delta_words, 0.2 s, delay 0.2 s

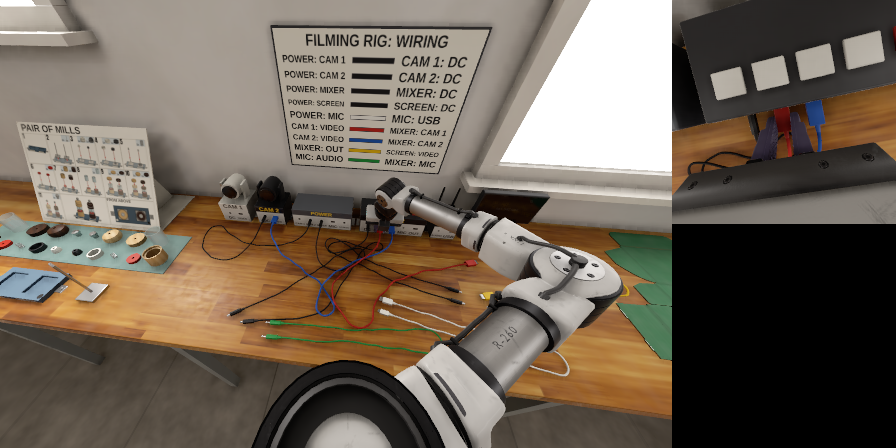R 155 562 552, 5 94 34, 99 0 -12, 19. Base. Camera 1461, 0 70 71, 100 0 0

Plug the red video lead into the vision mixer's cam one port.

R left 1 near 1 tipaway 0 open 10 B500500500
